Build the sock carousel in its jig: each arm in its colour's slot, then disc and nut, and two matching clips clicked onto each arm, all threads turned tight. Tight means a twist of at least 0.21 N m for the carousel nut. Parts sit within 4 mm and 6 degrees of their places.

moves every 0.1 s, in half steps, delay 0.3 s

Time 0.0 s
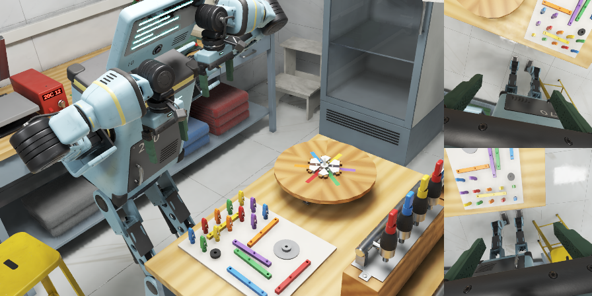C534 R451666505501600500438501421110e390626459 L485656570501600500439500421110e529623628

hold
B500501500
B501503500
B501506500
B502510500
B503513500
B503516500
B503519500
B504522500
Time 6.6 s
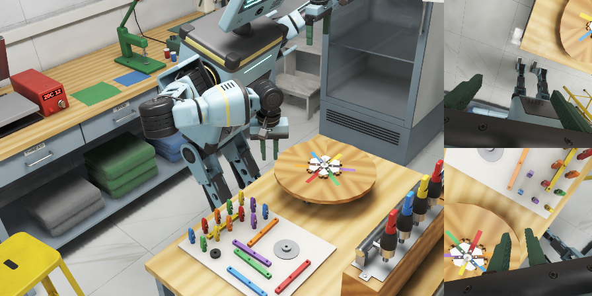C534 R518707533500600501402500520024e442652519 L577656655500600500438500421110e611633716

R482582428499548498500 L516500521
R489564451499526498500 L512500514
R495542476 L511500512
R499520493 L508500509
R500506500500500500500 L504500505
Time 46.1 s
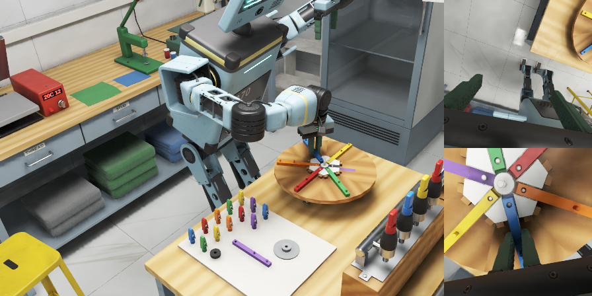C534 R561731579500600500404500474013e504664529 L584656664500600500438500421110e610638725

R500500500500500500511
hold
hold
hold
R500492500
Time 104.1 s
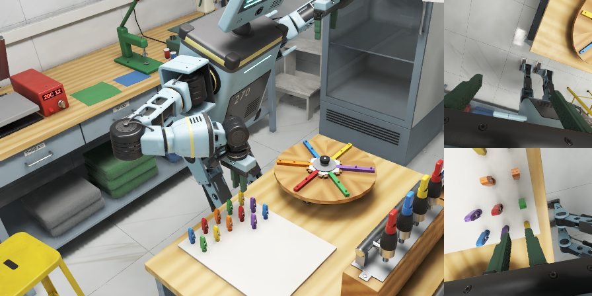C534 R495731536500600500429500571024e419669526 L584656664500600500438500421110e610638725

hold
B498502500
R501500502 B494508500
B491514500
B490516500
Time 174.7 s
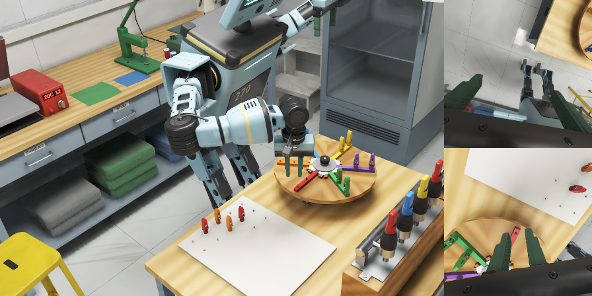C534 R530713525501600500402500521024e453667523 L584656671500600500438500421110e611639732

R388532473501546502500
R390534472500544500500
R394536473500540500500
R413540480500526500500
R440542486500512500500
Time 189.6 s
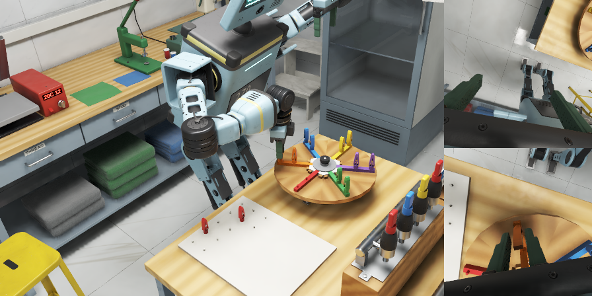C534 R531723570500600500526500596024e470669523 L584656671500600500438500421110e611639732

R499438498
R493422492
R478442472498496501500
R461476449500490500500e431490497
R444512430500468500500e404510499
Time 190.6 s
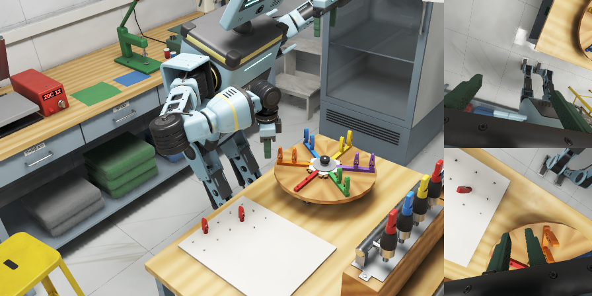C534 R515714550500600500489500599024e443667524 L584656671500600500438500421110e611639732

R436552421500436500500
R441552427500448500500
R457546445500466500500
R476538470498484501500
R494524490
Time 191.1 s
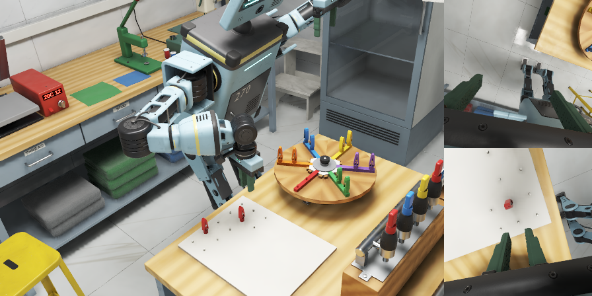C534 R498728528500600501435500576024e421670532 L584656671500600500438500421110e611639732

hold
hold
R500500500
hold
R500508500
R500518500
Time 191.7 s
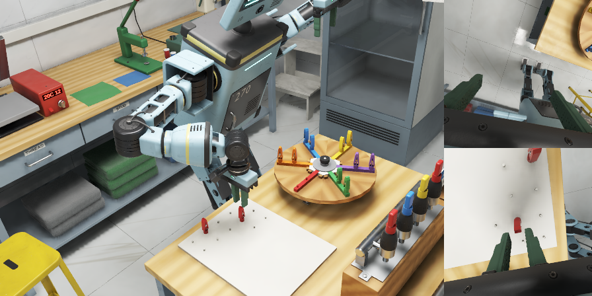C534 R495734524500600500430500571024e419671533 L584656671500600500438500421110e611639732

R500534500502498499500
R500548500
R498546501
R498532501
R500516500
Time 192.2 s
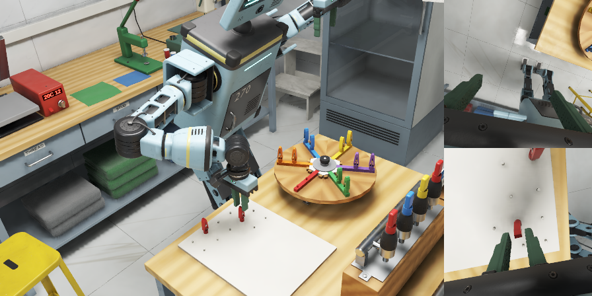C534 R495741524500600500429500570024e420672533 L584656671500600500438500421110e611639732

hold
hold
R500500500500500500476
hold
hold
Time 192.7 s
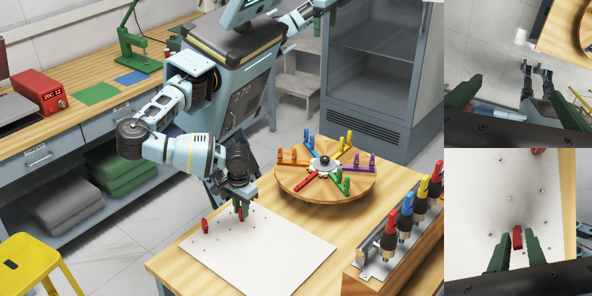C534 R495745524500600500429500570024e420673532 L584656671500600500438500421110e611639732

hold
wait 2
R503486500
R511468504
R537450512
R565442523
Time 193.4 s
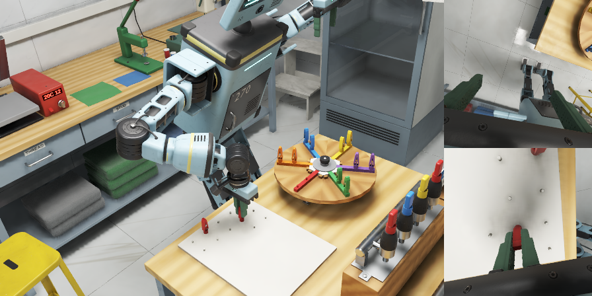C534 R495744524500600500429500570012e420673532 L584656671500600500438500421110e611639732

R587440530e582492466
R600442532
R604442534
R604444537500502500500
R603444535
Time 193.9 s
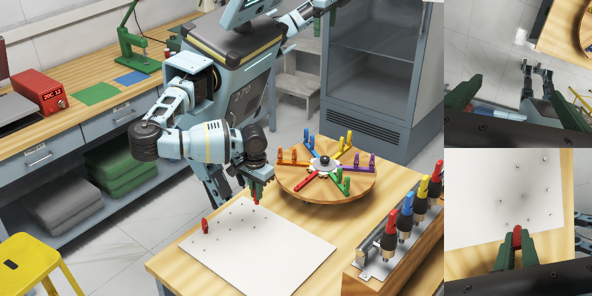C534 R513729530500600500429500570012e437671525 L584656671500600500438500421110e611639732

R601448534
R594456532e600476502
R582466527
R554486519
R528506510
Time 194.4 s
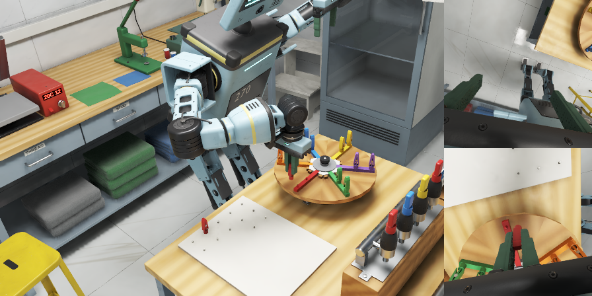C534 R541714540500600501430499571012e467667522 L584656671500600500438500421110e611639732

R510508502499500498500
hold
hold
hold
R498516501
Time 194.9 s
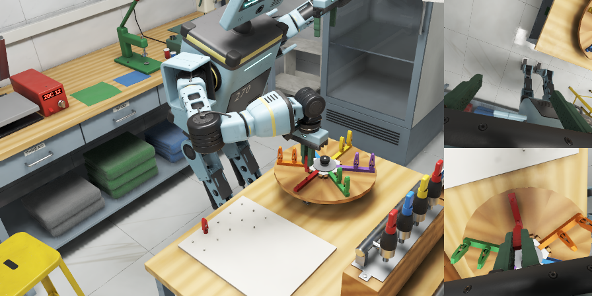C534 R549713542500600500430500571012e475666524 L584656671500600500438500421110e611639732

R497530500500498500500
R497536500
R500532500
R500528500
R500524500
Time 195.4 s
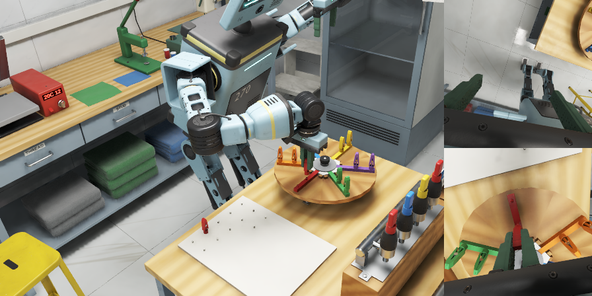C534 R549718542500600500429500570012e474668523 L584656671500600500438500421110e611639732

R500522500
R497526500
hold
hold
hold
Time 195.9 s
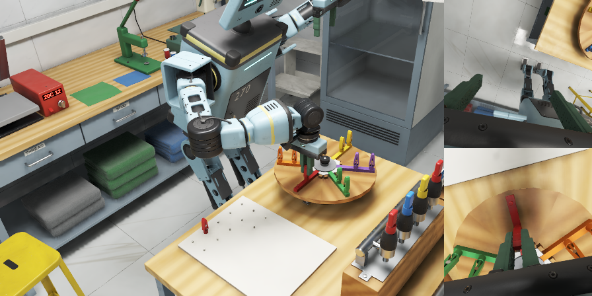C534 R549722542501600499429501570012e474670523 L584656671500600500438500421110e611639732

hold
R498514501
R498504501501500502512
R498502501
hold
R500496500
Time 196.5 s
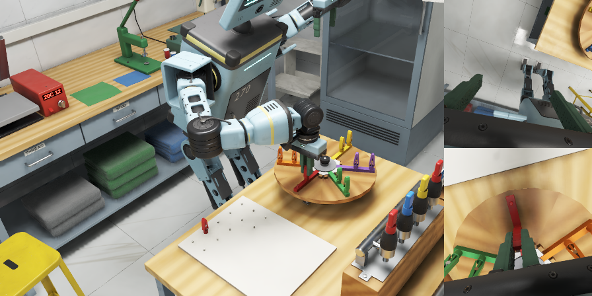C534 R549723543500600500429500570021e474671523 L584656671500600500438500421110e611639732

R500496500
R502484499
R500468497
R496446498
R489436496
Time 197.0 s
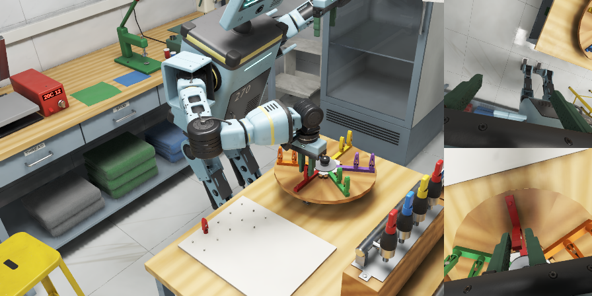C534 R549721542500600500429500570024e474670523 L584656671500600500438500421110e611639732

R465450488
R435480477e432488493
R410508467e408498495
R395526462
R389534462
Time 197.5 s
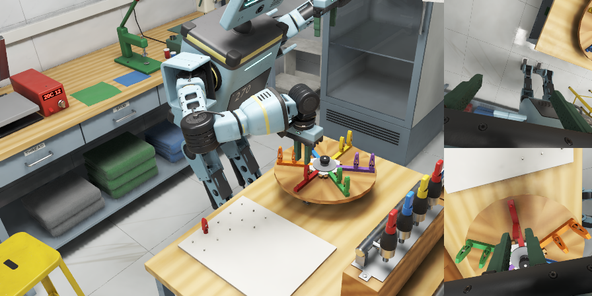C534 R541709540501600500429501570024e466665522 L585656671500600500438500421110e611639732

R390540463
R392538462
R392538462
R392536462
R393536463
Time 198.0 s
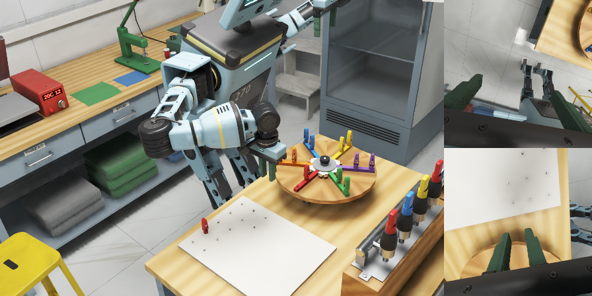C534 R511718529501600500429501570024e434669526 L584656671500600500438500421110e611639732

R392538462
R393538463
R399536464500502503500e430498554
R410530467e444502549
R436522476500500500500
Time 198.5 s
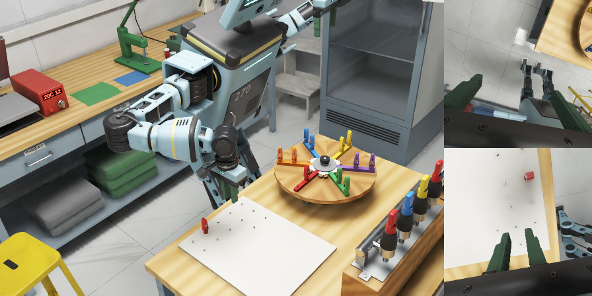C534 R481728519501600500429501570024e407668541 L584656671500600500438500421110e611639732

R458514486
R482506495
hold
hold
hold
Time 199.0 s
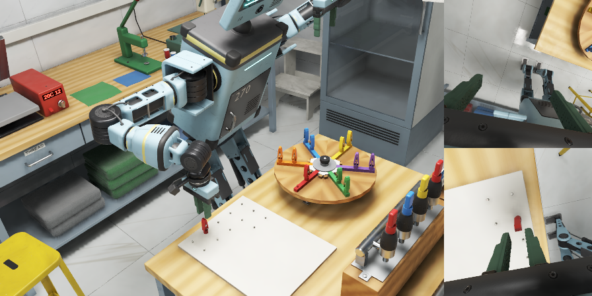C534 R466734513500600500429500571024e398668549 L584656671500600500438500421110e611639732

R502512499
R502526499
R500542500
R499550498
R499540498
R500524500
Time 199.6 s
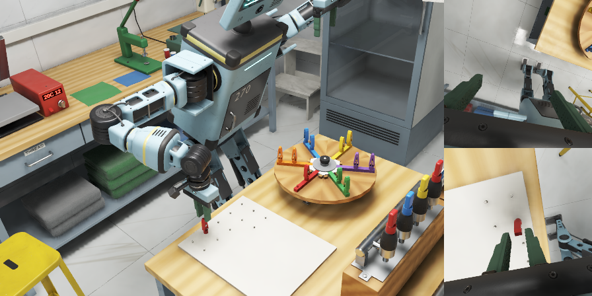C534 R466739513500600500429500571024e399668548 L584656671500600500438500421110e611639732

hold
hold
R500500500
R500500500500500500476
hold
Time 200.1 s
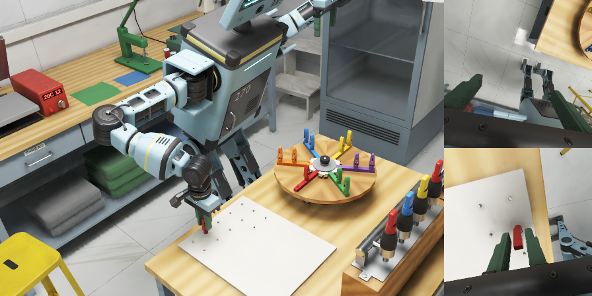C534 R466745513500600500429500571024e400668547 L584656671500600500438500421110e611639732

hold
hold
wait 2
R504486502
R514468504
R546452513
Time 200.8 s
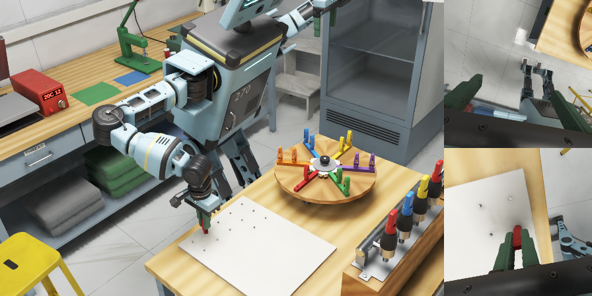C534 R466745513500600500429500571012e400668547 L584656671500600500438500421110e611639732

R578446522
R602448528
R611452530
R616454532
R616456532
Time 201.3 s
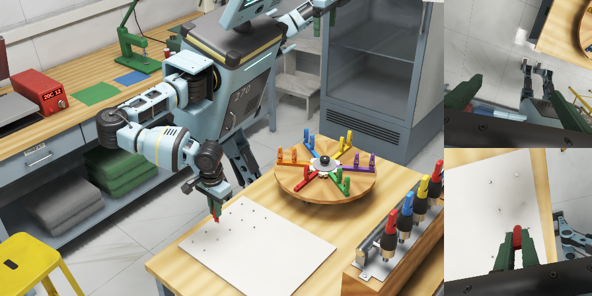C534 R481733517500600500429500571012e408669540 L584656671500600500438500421110e611639732

R616456532e605494450
R616456532e612486458
R614454530
R614456533
R606464530
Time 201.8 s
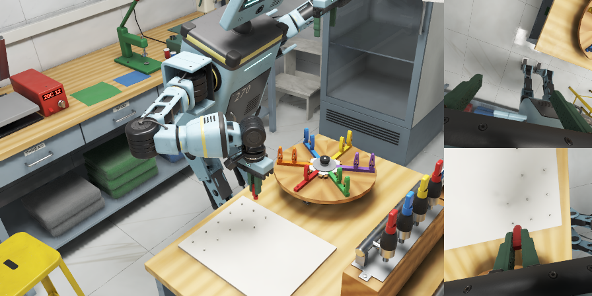C534 R513721526500600500429500571012e436669526 L584656671500600500438500421110e611639732

R592474526
R561492518
R532508509
R513510502
R503504500
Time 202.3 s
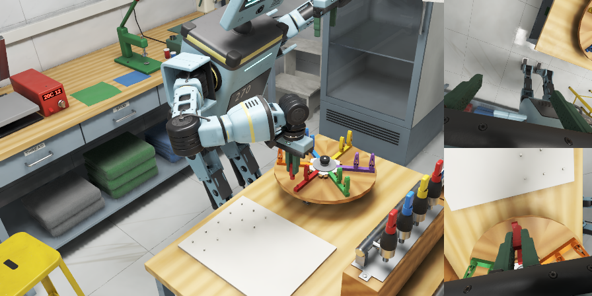C534 R539712534500600500429500571012e463666522 L585656671500600500438500421110e611639732

hold
hold
R497514500
R497530500
R497536500
R500532500
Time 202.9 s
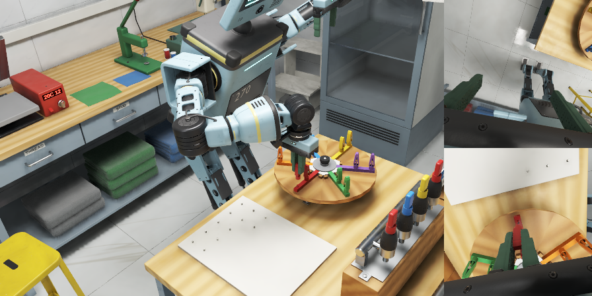C534 R541714534500600500429500571012e465667522 L584656671500600500438500421110e611639732

R500526500
R500524500
R498522501e497502500
R498526501
R497528500
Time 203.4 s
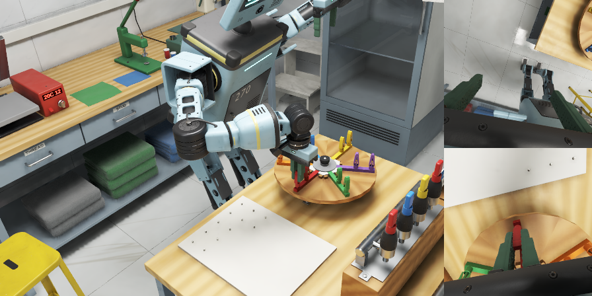C534 R540722534500600500429500571012e464670522 L584656671500600500438500421110e611639732

hold
hold
hold
R497514500
R497504500501498502514
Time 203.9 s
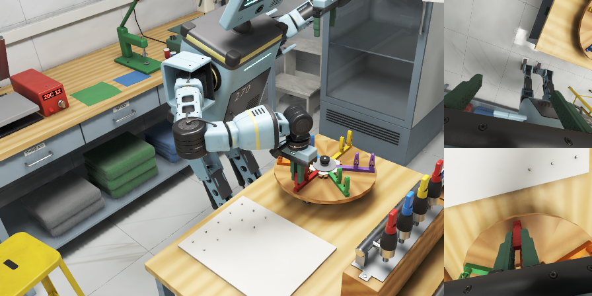C534 R540722534501600499429501571012e464670522 L584656671500600500438500421110e611639732

R498502501
R500500500
R500496500
R500496500
R500486500
R500468500500500500540
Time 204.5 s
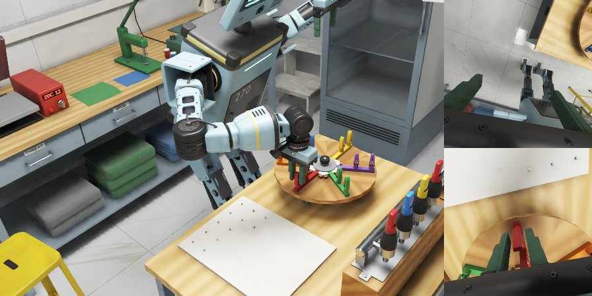C534 R540722534500600500429500570026e464670522 L584656671500600500438500421110e611639732

R500442500500500500540
R495420504500500500540
R476416521500500500540
R455424540500500500540
R441442551500500503539e462472502
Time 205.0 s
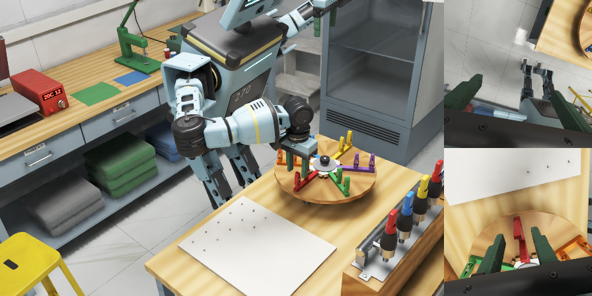C534 R540710534500600500429500570057e464665522 L584656671500600500438500421110e611639732

R437460555e460476503
R450474544
R470486526
R488494511
R497498503
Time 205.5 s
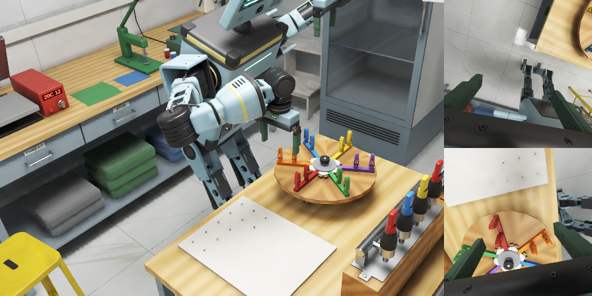C534 R525696547500600500429500570110e455659523 L584656671500600500438500421110e611639732

hold
hold
hold
hold
hold
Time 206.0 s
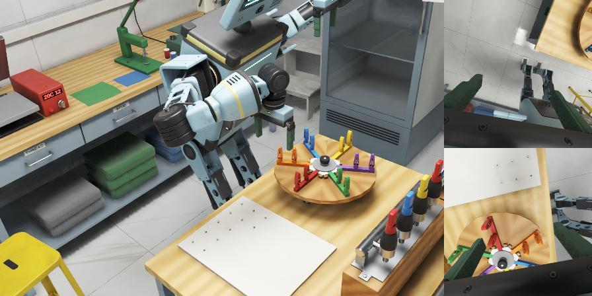C534 R524695548500600500429500570110e454659523 L584656671500600500438500421110e611639732

hold
hold
hold
hold
hold
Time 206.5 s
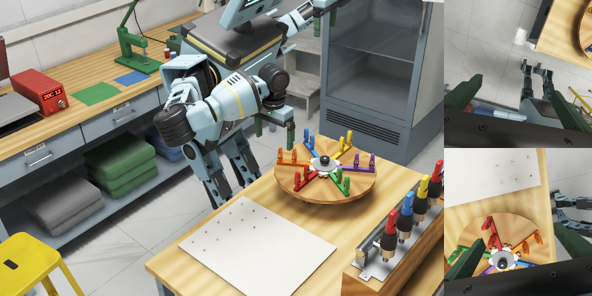C534 R524695548499600500429500570110e454659523 L584656671500600500438500421110e611639732

done
